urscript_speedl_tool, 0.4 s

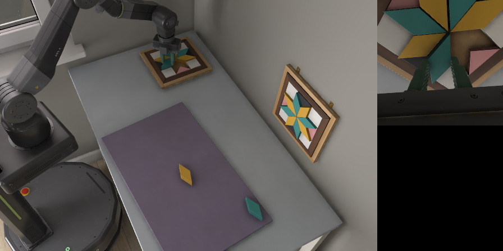R -93 1120 1198, 0 100 0, 95 0 -31, 34. Base. Camera 1169, 0 80 60, 100 0 0

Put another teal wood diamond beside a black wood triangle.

speedl(in_tool([-0.007, -0.006, 0.029, 0.00, 0.00, 0.00]), a=5)
rq_move(255)
set_base([0.000, 0.000, 0.000])
